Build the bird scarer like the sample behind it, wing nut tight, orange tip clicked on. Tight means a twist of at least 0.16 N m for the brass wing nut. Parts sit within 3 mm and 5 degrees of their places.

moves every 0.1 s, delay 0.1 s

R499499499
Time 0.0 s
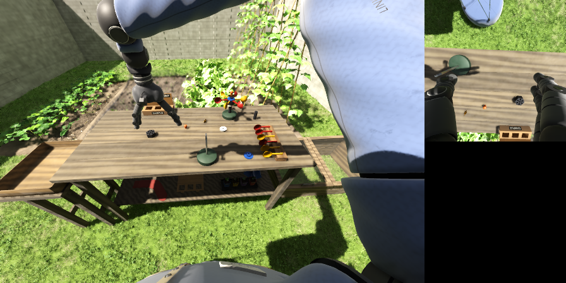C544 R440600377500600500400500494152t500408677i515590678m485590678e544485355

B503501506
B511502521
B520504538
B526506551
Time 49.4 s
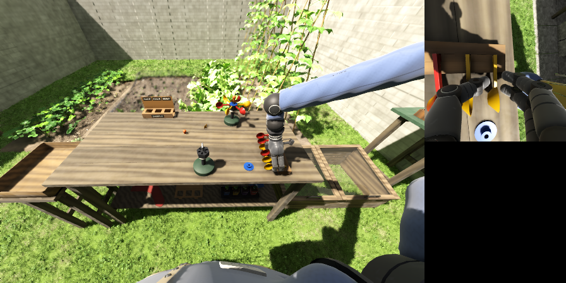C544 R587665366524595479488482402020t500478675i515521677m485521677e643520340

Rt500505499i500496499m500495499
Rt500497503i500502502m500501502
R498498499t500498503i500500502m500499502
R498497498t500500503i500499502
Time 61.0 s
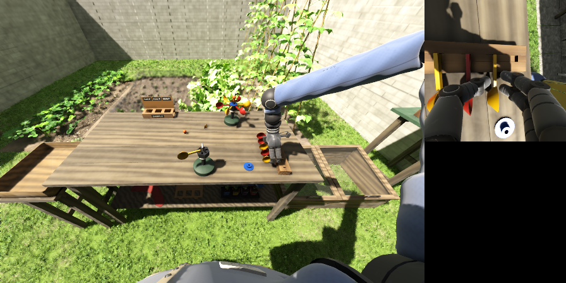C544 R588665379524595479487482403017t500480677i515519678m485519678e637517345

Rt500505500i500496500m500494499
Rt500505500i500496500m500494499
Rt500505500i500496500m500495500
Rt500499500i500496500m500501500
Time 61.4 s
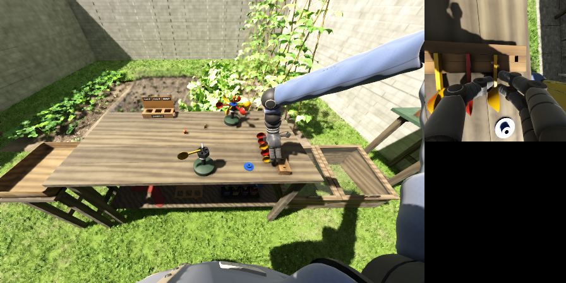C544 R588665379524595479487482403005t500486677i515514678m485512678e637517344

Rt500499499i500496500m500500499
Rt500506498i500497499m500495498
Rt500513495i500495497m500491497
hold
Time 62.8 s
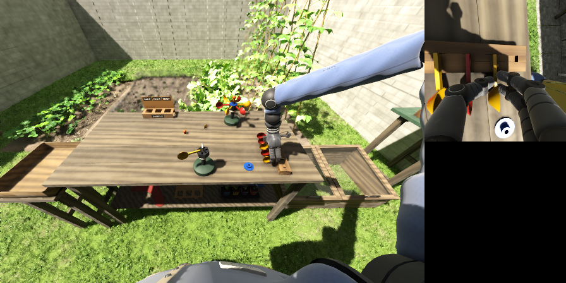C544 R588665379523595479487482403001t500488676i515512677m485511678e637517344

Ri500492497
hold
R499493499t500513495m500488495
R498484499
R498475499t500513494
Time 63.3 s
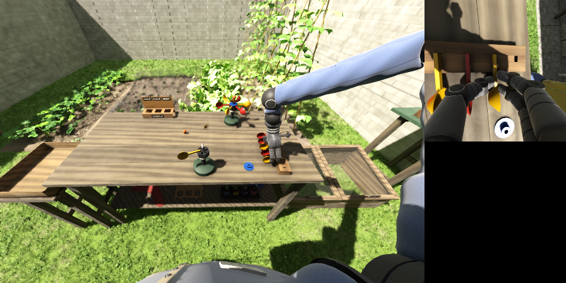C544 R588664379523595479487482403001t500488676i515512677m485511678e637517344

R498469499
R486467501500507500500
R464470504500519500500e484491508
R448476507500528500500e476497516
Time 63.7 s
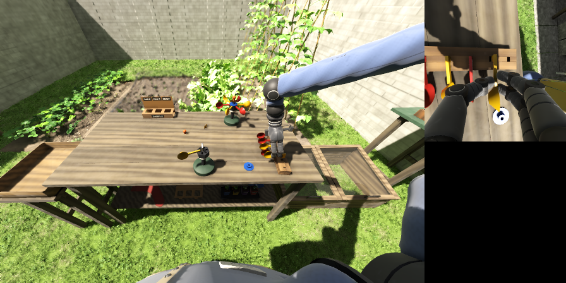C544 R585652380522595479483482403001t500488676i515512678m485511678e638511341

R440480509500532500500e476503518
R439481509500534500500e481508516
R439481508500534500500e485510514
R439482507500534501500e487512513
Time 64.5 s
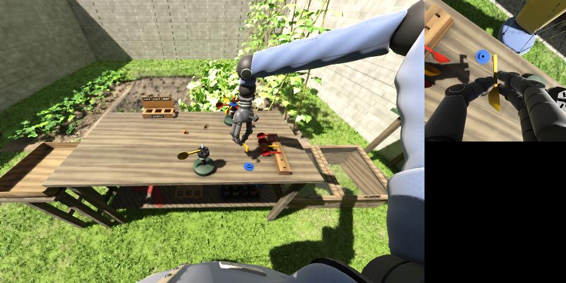C544 R535635386497595470411484458001t500488676i515512678m485511678e622514353

R438482507500534501500e489514511
R438483506501534501500e487514511
R441484506501534501500e486514511
R450492502500528501500
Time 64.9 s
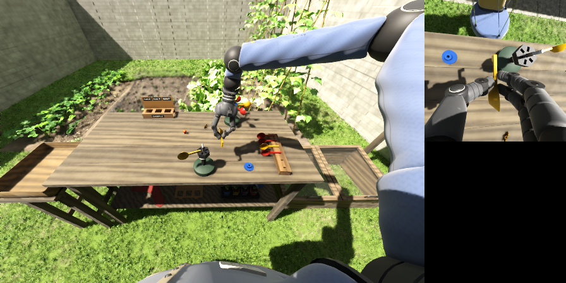C544 R508628390484596476401485507001t500488676i515512678m485511678e615518358

R466507494500517501500
R482513492501508501500
R493508494
Rm500487494
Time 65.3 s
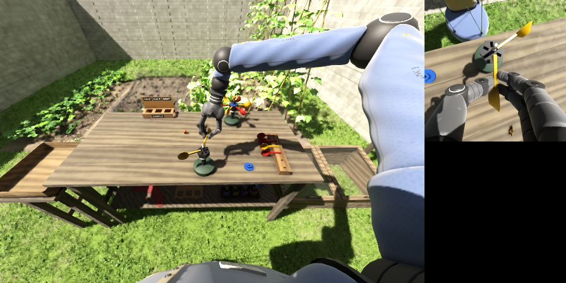C544 R493629389478596481407486534001t500488676i515512678m485511678e611524361

hold
hold
hold
hold
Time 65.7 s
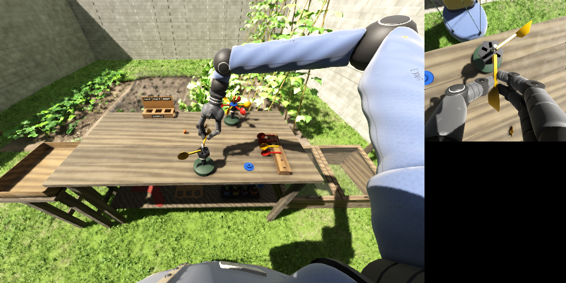C544 R493630388477596482407485534001t500488676i515512678m485511678e611524361

R499500500
hold
R499499499
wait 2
R497501499500495500500
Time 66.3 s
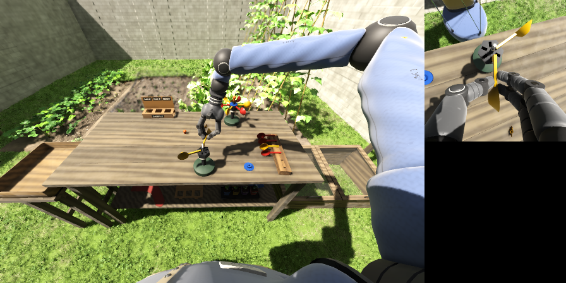C544 R493630389477596482407484534001t500488676i515512678m485511678e611525361

R496504500501490500500
R496507500501492499500
R498508499
R499505498500499500500
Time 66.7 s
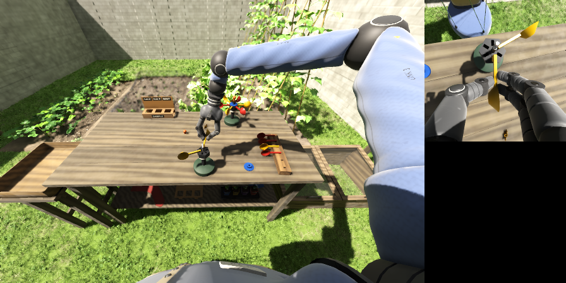C544 R492633389480596480404485525001t500488676i515512678m485511678e608524363

hold
hold
hold
R499504499
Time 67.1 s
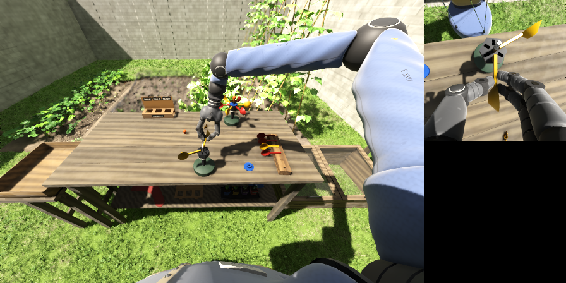C544 R492634389479596480404484524001t500488676i515512678m485511678e608525363

R499509499e498506502
R499510499e498506502
R499507499e499504501
hold
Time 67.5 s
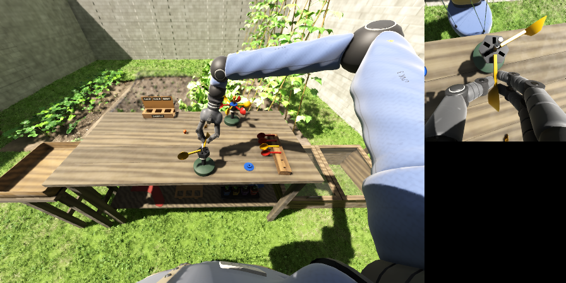C544 R492637389479596480404485524001t500488676i515512678m485511678e607527364

hold
R499499499
hold
Rt500509497i500493498m500490496
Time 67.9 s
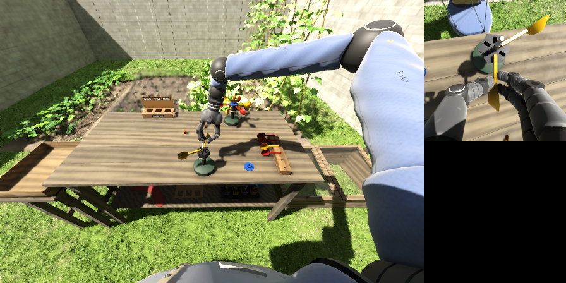C544 R492638389479596480404484524001t500488676i515512678m485511678e607527364

Rt500503499i500498499m500497499
Rt500499500i500501500m500501500
Rt500498500i500502500m500502500
Rt500497500i500503500m500503500
Rt500496500i500504500m500504500
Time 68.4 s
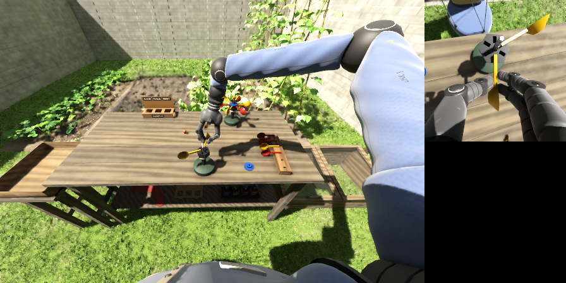C544 R492638389479596480404485524004t500486677i515513678m485513678e607527364

Rt500494499i500507500m500507499
Ri500504500
Rt500497500m500503500
Ri500501500
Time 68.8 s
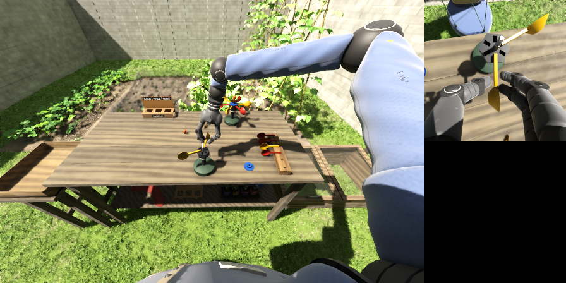C544 R492638389479596480404485524016t500480676i515519678m485518678e607527364

hold
hold
R499488499
R500475499
R505464499500497500500
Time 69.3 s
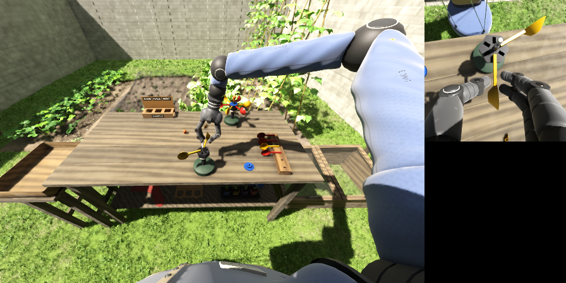C544 R492635389479596480404484524018t500479677i515520678m485519678e607526363

R514461498500493500500
R532473500500483500500e512477488
R550492501499474500500e515480487
R557506502499470500500e514486489
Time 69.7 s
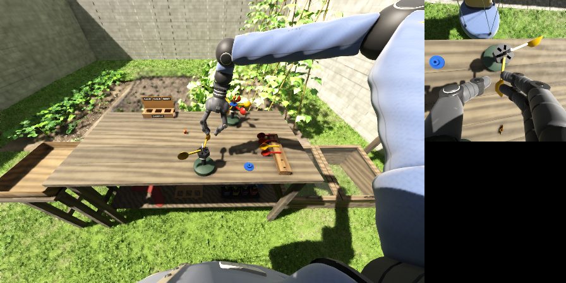C544 R503623389483596477402484507018t500479677i515520678m485519678e612517359

R558512502500470500500e512489490
R556516502500471499500e509492492
R556519501500471499500e506494494
R555520501499471499500e505496496
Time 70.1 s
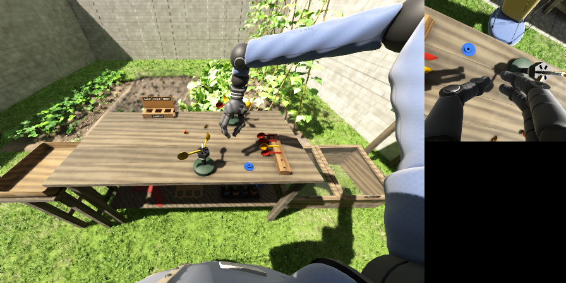C544 R528628390493595471408483464018t500479677i515520678m485519678e618511354

R555519501500471499500e505495496
R556520500500471499500e505495495
R556520500500471498500e505496495
R556520500500471498500e507498495
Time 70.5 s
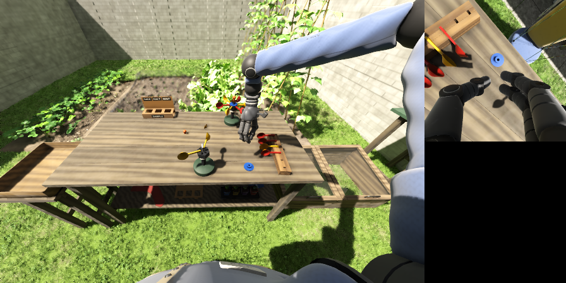C544 R552637391506595470432482429018t500479677i515520678m485519678e622509351

R555520501500471499500e509499495
R556520501500471499500e511499493
R554520500501472498500e512501493
R544522500501477498500e510506496
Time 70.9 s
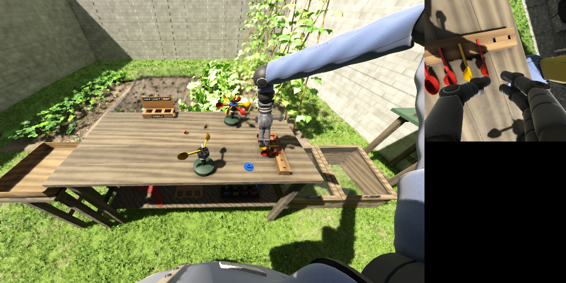C544 R577647392518595474468481407018t500479677i515520678m485519678e627508347

R531521500500483499500e507509499
R516514499500491499500e503507501
hold
hold
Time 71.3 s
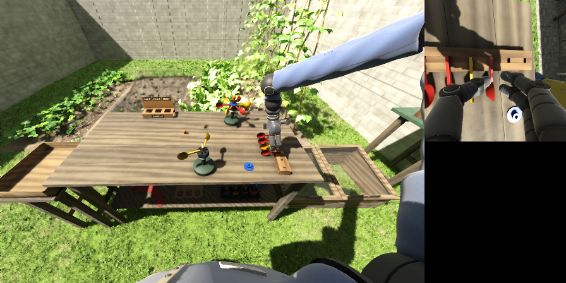C544 R588654392523595478487481403018t500479677i515520678m485519678e630509345

hold
hold
hold
R500513499
R499526499
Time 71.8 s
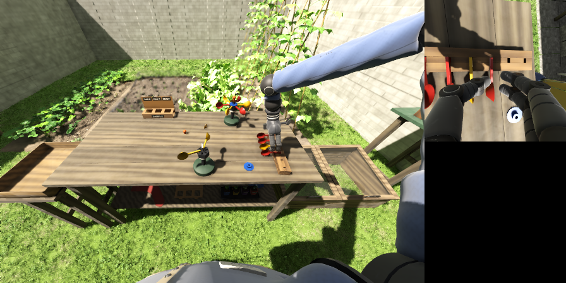C544 R588654392523595479487481403018t500479677i515520678m485519678e631509345

R499527500e503527509
R499517500e510528504
R500508498
hold
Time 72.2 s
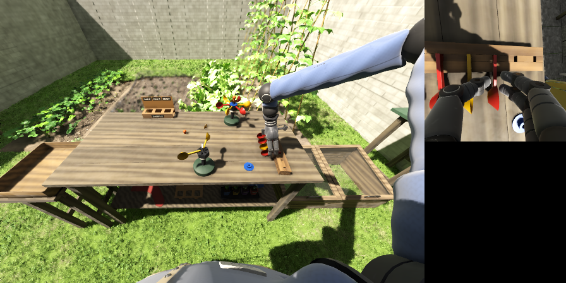C544 R588664392524595478487481403018t500479677i515520678m485519678e632519348

hold
hold
hold
hold
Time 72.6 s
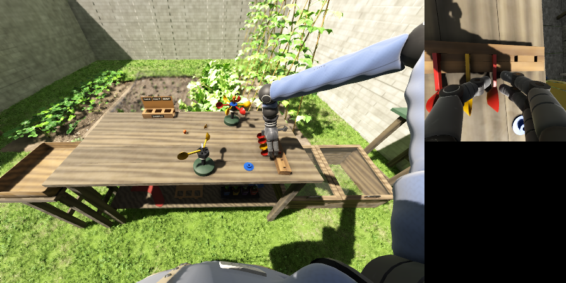C544 R588665392524595479487481403018t500479677i515520678m485519678e632520348

Rt500505500i500496500m500495500
R499498500
Rt500505500i500496500m500495500
Rt500505500i500496500m500495500
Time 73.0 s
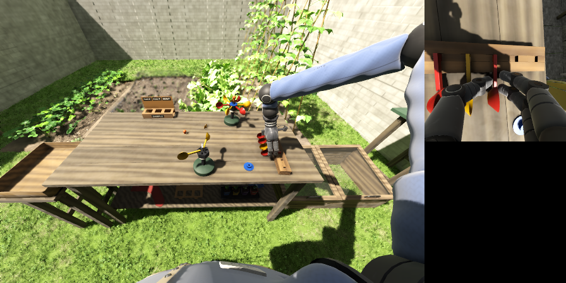C544 R588665392523595479487481403010t500483677i515517678m485515678e632520348

Rt500505500i500496500m500495500
Rt500505500i500496500m500495500
Rt500500499i500496500m500500499
Rt500504498i500499499m500497498
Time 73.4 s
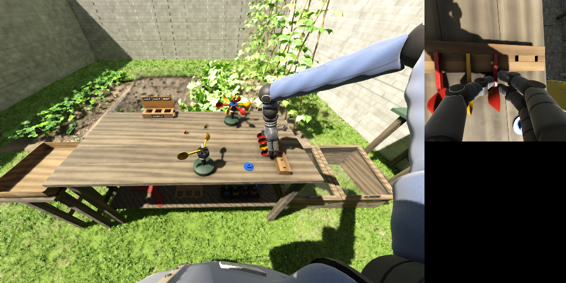C544 R588665392524595479487481403003t500487678i515513678m485512679e632520348

Rt500509496i500495498m500493497
Rt500514494i500492496m500490496
Rt500514494i500491496m500489496
Ri500491496
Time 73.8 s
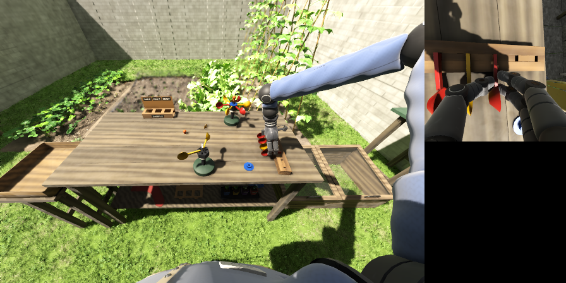C544 R588665392524595479487481403001t500488676i515513677m485511678e632520348

hold
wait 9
R499497498
hold
hold
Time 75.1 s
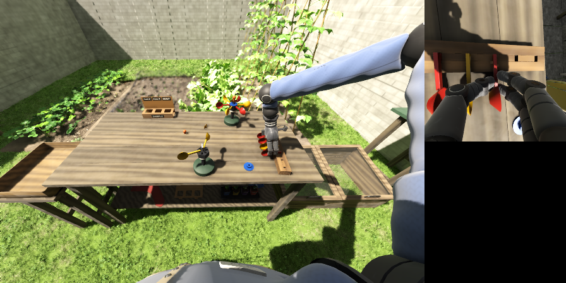C544 R588665392523595479487481403001t500489676i515512677m485511678e632520348

hold
R499489499
R499479499
R499471499
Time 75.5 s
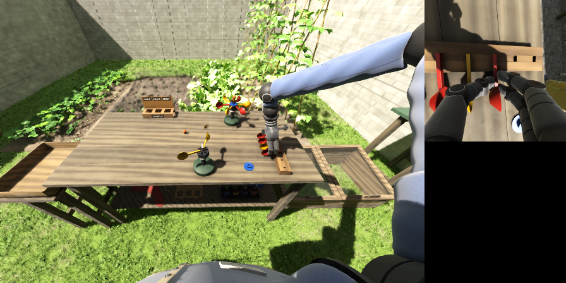C544 R588662392523595479487482403001t500489676i515512677m485511678e633519348

R495468499500501500500
R478466498500504500500
R460466498500507500500e480485507
R448469497500509499500e472486512
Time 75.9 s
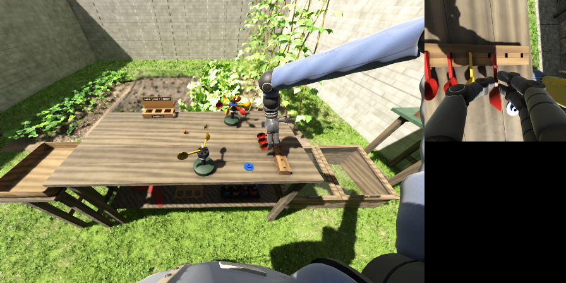C544 R582649392522595479483482403001t500489676i515512677m485511678e633513345

R443471497500510500500e470487513
R442472496500511500500e463478511
R443472496500511500500e462478510
R443472496500511501500e467487510
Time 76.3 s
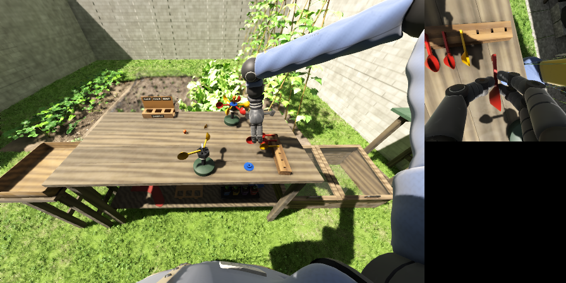C544 R559636390520595476468483407001t500489676i515512677m485511678e619503350

R443472497500511501500e465483508
R443473497500511501500e461479506
R442474497500510501500e464485506
R440476496500510501500e467494508
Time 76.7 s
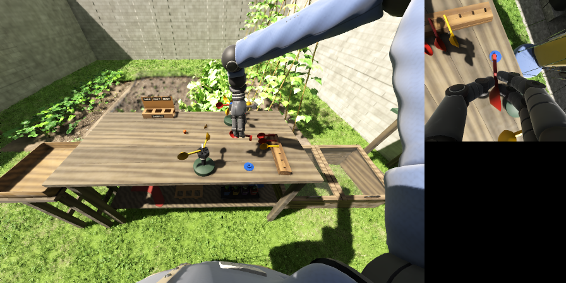C544 R534625389516595474454483413001t500489676i515512677m485511678e603495353

R440479496500511500500
R440483496501512500500
R439486497501512501500e461493506
R438488496500511501500e458491504
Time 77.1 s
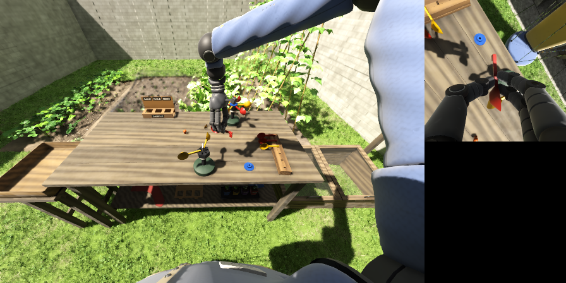C544 R508617388511595472440485422000t500489676i515512677m485511678e588493356

R438489495500511501500e462501507
R438494496501512501500
R441499497501511501500
R459516497500507500500
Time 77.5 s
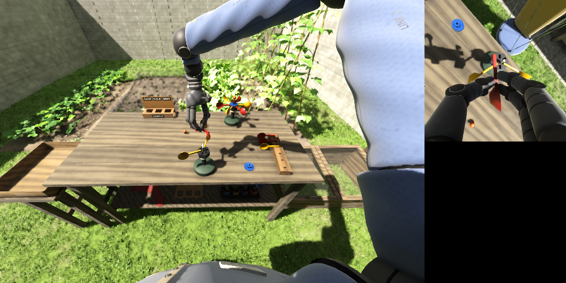C544 R482614386506596472427485433000t500489676i515512677m485511678e571491359

R480533496500504500500
R497537494e502526512
R507530493e509519508
R506516494e508510504
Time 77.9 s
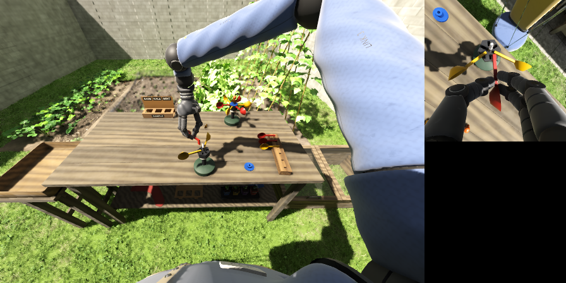C544 R475627384505595471424485437000t500489676i515512677m485511678e564501364

R501505496
hold
hold
hold
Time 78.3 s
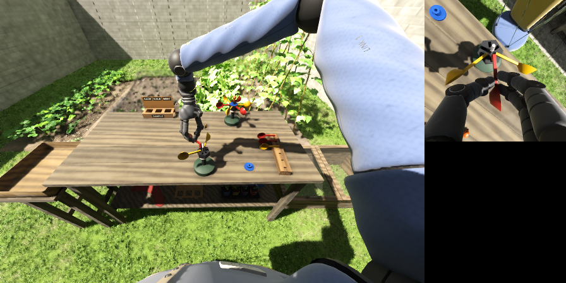C544 R476630384505596471424485437000t500489676i515512677m485511678e565503365

hold
R500499499
R500499499
hold
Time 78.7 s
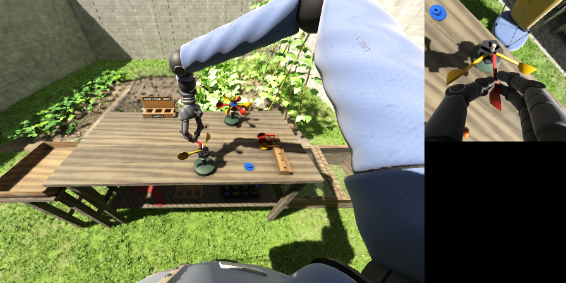C544 R476630384505596471424485437000t500489676i515512677m485511678e565503365

hold
R499502498501497500500
R498506497501495501500
R498507498501496500500
R499507499
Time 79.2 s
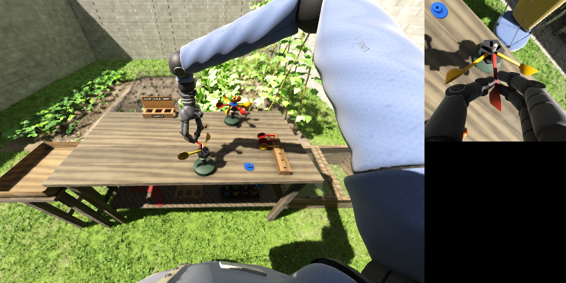C544 R476631383505596472427485434000t500489676i515512677m485511678e565504365

hold
hold
hold
hold
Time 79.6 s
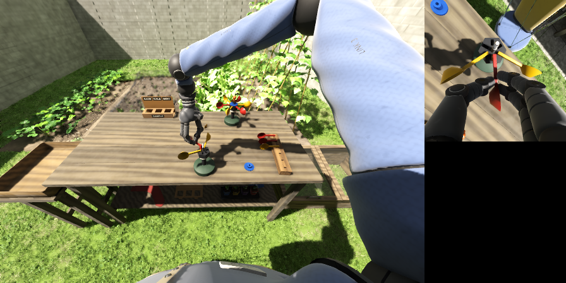C544 R476633383506596472427485433000t500489676i515512677m485511678e564505365

hold
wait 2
R498499498
hold
hold
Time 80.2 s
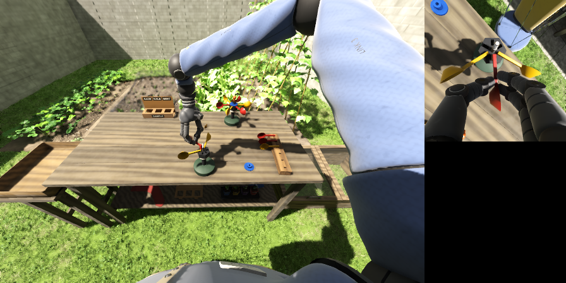C544 R476633383506596473427485433000t500489676i515512677m485511678e564505365

hold
R499504499i500492497m500488495
R499509499
R500510499
